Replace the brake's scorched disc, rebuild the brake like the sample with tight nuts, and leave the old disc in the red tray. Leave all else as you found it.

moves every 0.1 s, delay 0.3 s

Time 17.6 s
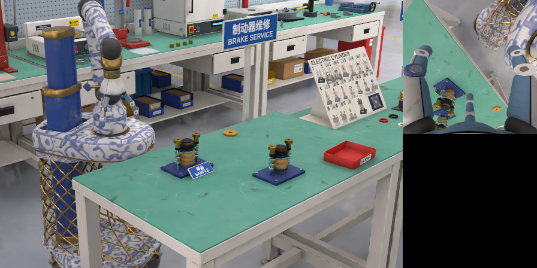C521 R422671747500600499538500593142t500418647i571541647m429541647e392586820

hold
R500498500
R500493500e500494500
R500487500e500486500
R500482500e501480500
R500478500e500479500
R500474500e498480501
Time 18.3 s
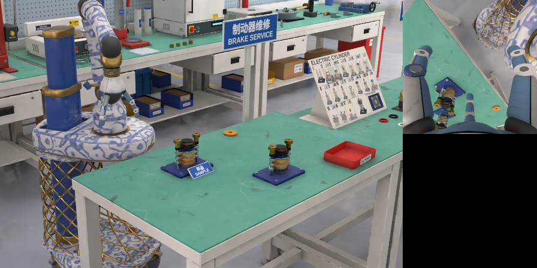C521 R422668747500600499538500593142t500418647i571541647m429541647e392583820

R500476500e499481501
R500479500e500481500
R500482500e500480499
R500482500e501480499
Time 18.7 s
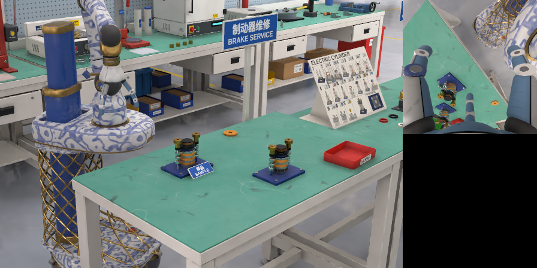C521 R422657747500600499538500593142t500418647i571541647m429541647e391574821

R500480500e501480500
R500479500e500480500
R500480500e500480500
R500481500e500480500
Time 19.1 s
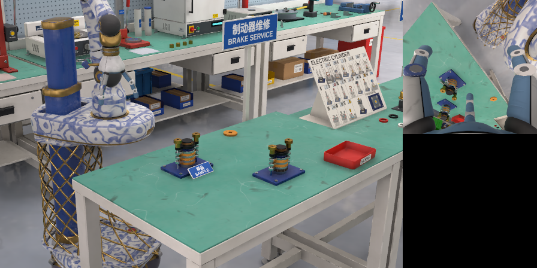C521 R422649747500600499538500593142t500418647i571541647m429541647e392565820

R500481500e500480500
R500479500e500480500
R500480500e500480500
R500481500e501480499
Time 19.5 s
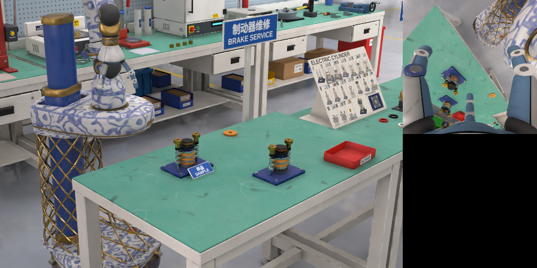C521 R422640747500600499538500593142t500418647i571541647m429541647e391556820

R500484500e502479499
R500490500e502483499
R500496500
hold
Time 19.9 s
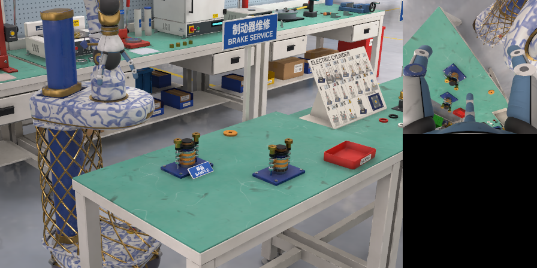C521 R422631747500600499538500593142t500418647i571541647m429541647e392547820

hold
hold
hold
B501502499
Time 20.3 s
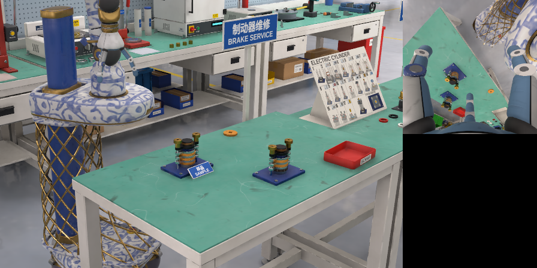C521 R422631747500600499538500593142t500418647i571541647m429541647e392545820

B506506495
B513513489
B519520483
B525527477
B530532473
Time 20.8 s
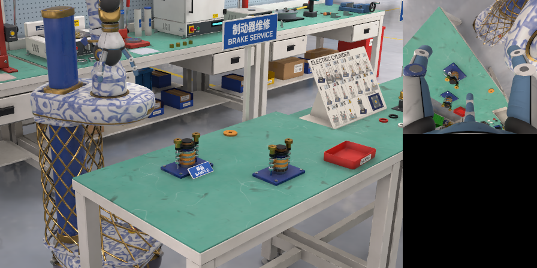C521 R424631748500600500539500592142t500418647i571541647m429541647e396545822

B536537469
B540540465
B543543463
B546547460
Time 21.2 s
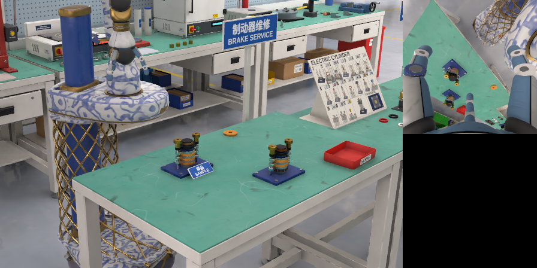C521 R435631754500600499547500588142t500418647i571541647m429541647e413545829

B547548459
B547547459
B547547458
B546546460
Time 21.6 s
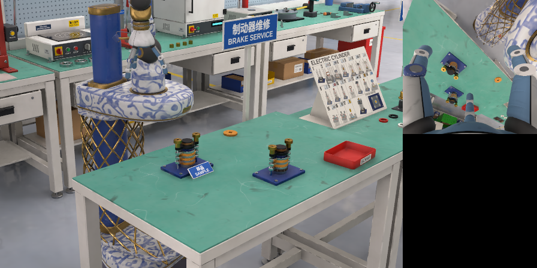C521 R453630760500600499557501582142t500418647i571541647m429541647e439545837

B542544463
B538540466
B534535470
B530531474
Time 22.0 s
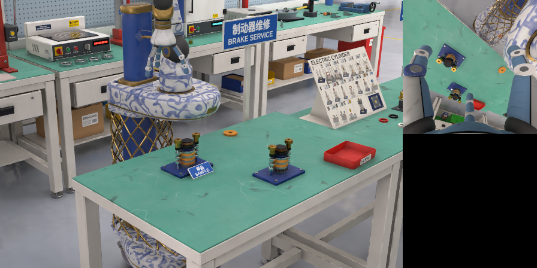C521 R471631764500600499567500575142t500418647i571541647m429541647e467545842

B525525478
B519519483
B512513489
hold
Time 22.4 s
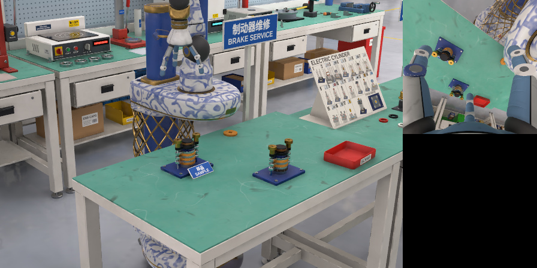C521 R483631765500600499573501569142t500418647i571541647m429541647e486545843

hold
hold
hold
hold
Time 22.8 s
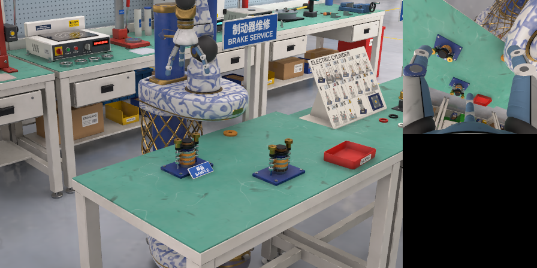C521 R486631765500600499574500567142t500418647i571541647m429541647e490545844

hold
R503502498500510500500t500502500i499499500m501499500
R509504496500521500500t500507500i494497500m506497500
R516507492500536500500t500512500i490494500m510494500
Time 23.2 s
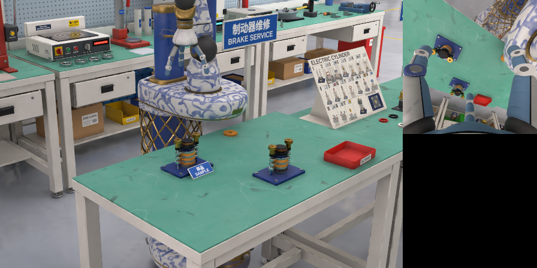C521 R486631765500600499574500567142t500418647i571541647m429541647e490545844

R523510489500549500500t500511500i490495500m510495500
R530514485500555500500t500508499i491495499m509495499
R536517483500557500500t500506500i491495500m509495500
R538518482500557500500t500505500i491494500m509494500
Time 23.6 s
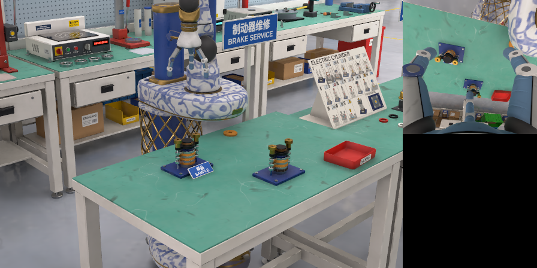C521 R492634762500600499598500522125t500430647i561535647m439535647e495544839

R539518481500557499500t500506500i490494500m510494500
R539517481499557499500t500507500i490494500m510494500
R539517482499556500500t500508500i490494500m510494500
R539518481499557500500t500508500i490494500m510494500
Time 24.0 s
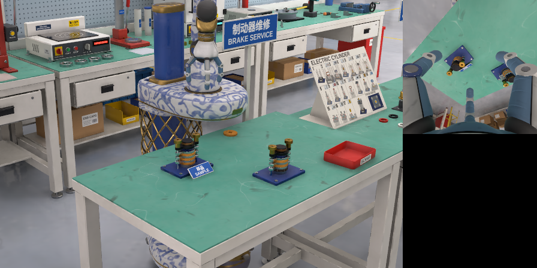C521 R509642754500600501579501439103t500437647i550529647m450529647e504544827

R539518481499557500500t500508500i490494500m510494500
R539518481499557500500t500508500i489494500m511494500e533512478
R538517481499556499500t500508500i489494500m511494500e536514480
R539517481499557499500t500511500i489494500m511494500
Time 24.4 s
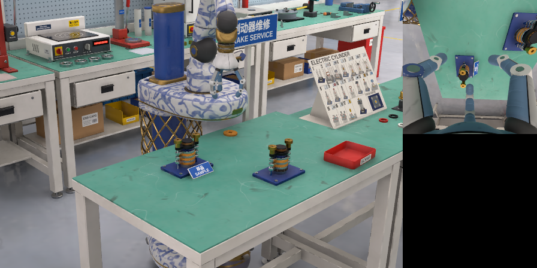C521 R526650746499600500504501400078t500447647i538522647m462522647e516548816

R501500500500501500500t500512500i495497500m505497500
Rt500512500i496498500m504498500
Rt500512500
Rt500502499i494497498m506497498
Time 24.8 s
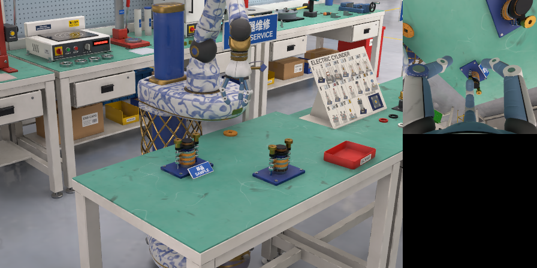C521 R533653742499600501467501406051t500460647i526515647m474515647e523550812

R501499500t500501499i494497498m506497498
Rt500502499i494496498m506496498
Rt500500501i503501501m497501501 B500496500
Rt500503501 B500488500
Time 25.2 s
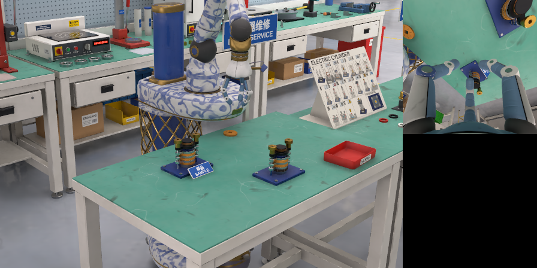C521 R533653742499600501467501406039t500467646i522513646m478513646e523550812

Rt500505499i497498499m503498499 B500479500
Rt500501500i502501501m498501501 B500470500
Rt500501500 B500462500
B500455501
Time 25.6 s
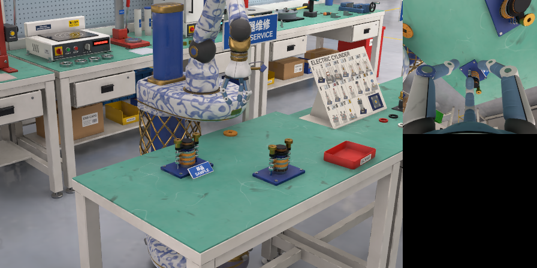C521 R530653739499600501467500406038t500471646i522513646m478513646e520550809

B499451501
B499450500
B500449500
B500449500
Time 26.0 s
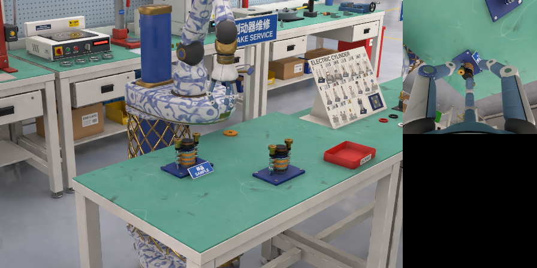C521 R516653726499600501467500406039t500472646i524514647m476514647e505550796

B500453501
B500458501
B500464500
B500473500
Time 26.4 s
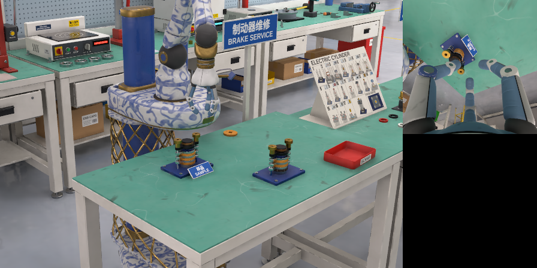C521 R500653711499600501467501406040t500472646i524514647m476514647e489550781

B500482500
B500492500
hold
hold
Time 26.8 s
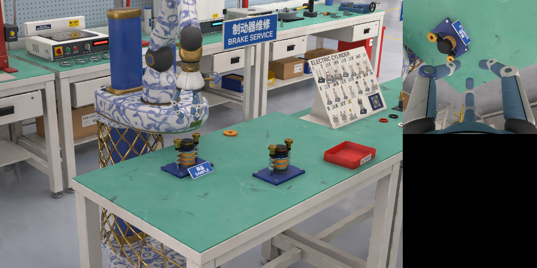C521 R491653702499600501467501405040t500472646i524514647m476514647e480550772

R507501502500503500500
R514503503500506500500
R527506506500511500500
R540509509499518500500
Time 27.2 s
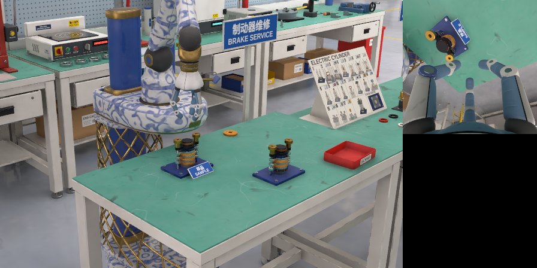C521 R492653703499600501465501406040t500472646i524514647m476514647e480551772

R549512510499524500500
R553513512500529500500
R555513513500537500500
R555512512499543499500
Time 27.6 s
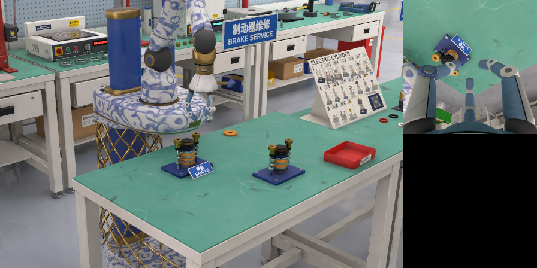C521 R508657706499600500442500418040t500472646i524514647m476514647e488553773

R554512512499546499500
R555513512499549500500
R556513512499549500500
R556513513499546499500
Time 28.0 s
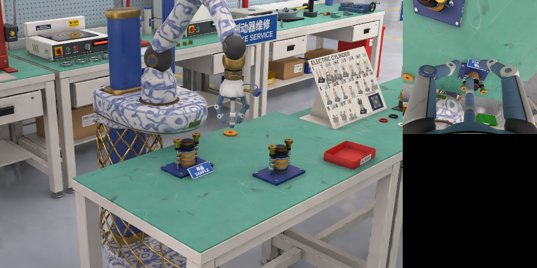C521 R532663712500600500405500468040t500472646i524514647m476514647e503559775

R555513512500540499500
R554513512500533499500
R549511510499526500500
R542510509500521500500
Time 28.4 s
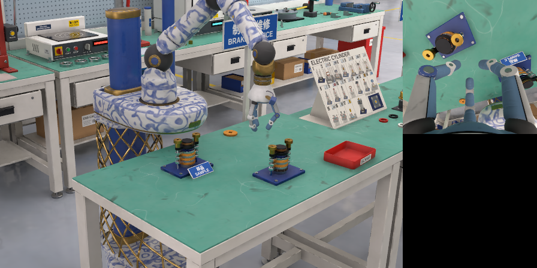C521 R558669718499600500406499535040t500472646i524514647m476514647e519571780

R528508506500514499500
R516507503500508499500
R506503501500504499500
hold
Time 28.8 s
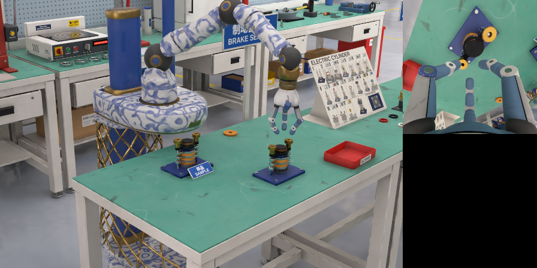C521 R576674722499600500422499563040t500472646i524514647m476514647e529583781

hold
hold
hold
R500499499
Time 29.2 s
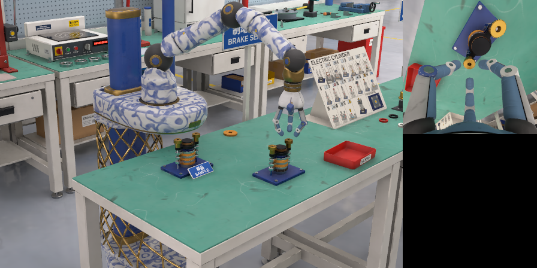C521 R577675722500600500425500566040t500472646i524514647m476514647e529584781

R499499498
hold
hold
hold
R501503502
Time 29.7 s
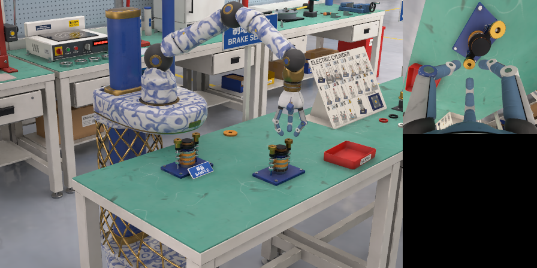C521 R577675722500600500425500566040t500472646i524514647m476514647e529584781

R502508503
R502513502
R501516500t500502500i497498500m503498500
R500514500t500505500i495497500m505497500
R499509500
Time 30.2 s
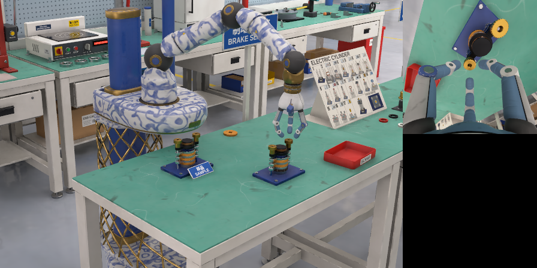C521 R578678722500600500425500566040t500472646i524514647m476514647e530585781

R499504500t500505500i495497499m505497499
Rt500505500i495497499m505497499
Rt500505500i495497500m505498500
Rt500505500i499500500m500501500
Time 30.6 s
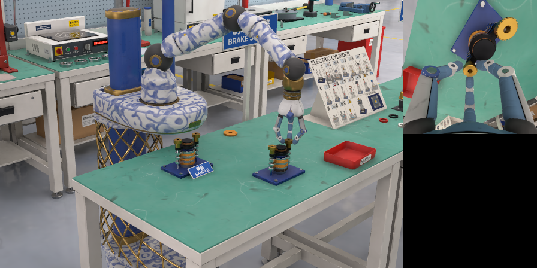C521 R578682722500600500425500566029t500477646i519511647m481511647e531587781

Rt500507497i490495495m510495495
Rt500514492i480489488m519489488
Rt500520488i473484481m527484482
Ri474485482m525485483
R500499500500487500500t500519490i474486483
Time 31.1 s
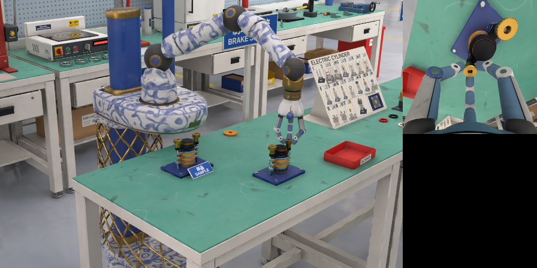C521 R578682722500600500425500566023t500481647i517510647m483510646e531587781

R500499500500464500500m524485484e497496497
R500498500500448499500
R500498501500443499500t500513494i483487490m520492490
R500499501500443500500t500514493i482485488m522492488
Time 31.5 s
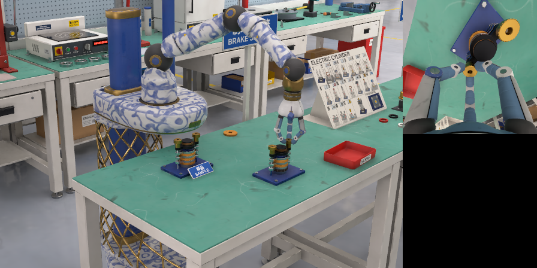C521 R578683722499600500415499553021t500482646i515510646m483508646e531587780

R500499501500443500500t500517491i480484486m525491485
R499499501501443500500t500519490i477483484m527489483
R499499500501444500500
R499499500501444499500
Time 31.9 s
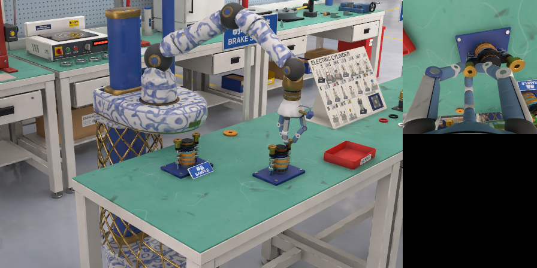C521 R578683722500600500405499470021t500482646i515511646m483508646e527583775

R499498501501444499500i477483484
R499498500500443500500
R499499500500443500500
R499499500501443500500
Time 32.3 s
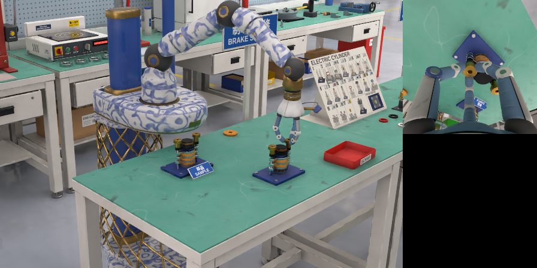C521 R578683722500600500462500408021t500482646i515510646m483508646e523581770

R499499500501443500500
R499498500500443500500
R499498500500444500500m527489484
R499499500501444500500
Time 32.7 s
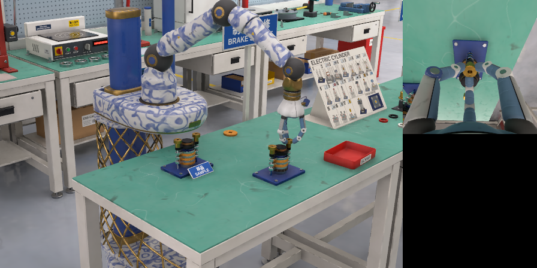C521 R578682722500600500547500412021t500482646i516510646m484508646e520580764

R499499499501443500500
R499499499500443500500
R499499499500443500500
R499499499501443500500
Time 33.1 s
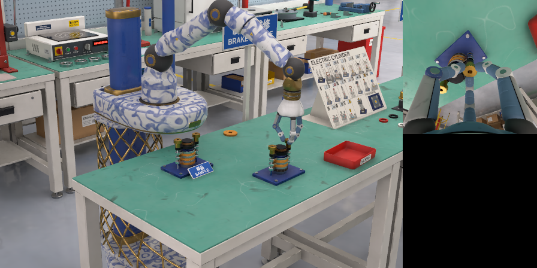C521 R578682722500600500598500479021t500482646i516510646m484509646e516580758

R499499499501443500500
R499499499500442500500
R499499500500442500500
R499499500500443500500i476483483m526488484
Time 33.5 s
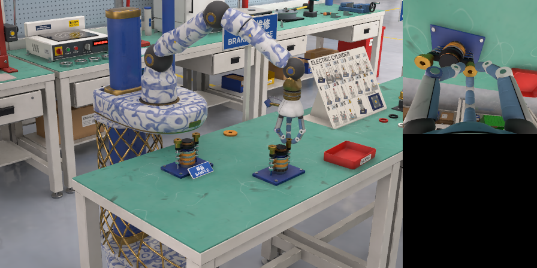C521 R578682722500600500579500561021t500482646i516510646m484509646e512581752

R499499499500444500500
R499499499500444500500
R499499499500444500500
R499499500500443500500t500509496i487491493m514494493
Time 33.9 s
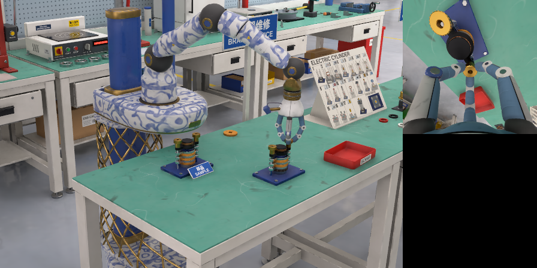C521 R578682722500600500503500600021t500482646i516510646m484510646e509582747

R499499500500443500500t500501500i499500500m501500500
R499499500500456500500t500499500i501500500m500501500
R499499499500480500500t500499500i502500500m500501500
R499500500t500498499i502500499m500501499
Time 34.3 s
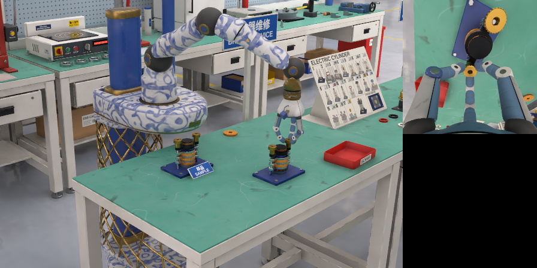C521 R578682722500600500426500567022t500481646i516510646m484509646e506585742

Rt500498499i502501499m499501499
Rt500496499i503502500m498502499
R500500500t500498500m498503499
R500500500500504500500i503501500m498502500
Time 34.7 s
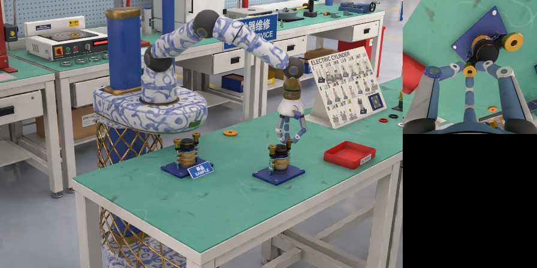C521 R578682722500600500410500543027t500479646i518510646m481511646e505586741

R500500500500524500500t500499501
R500499500500546500500t500498501i502501500m499500501
R501499501500556500500m499500501
R501499500500556500500
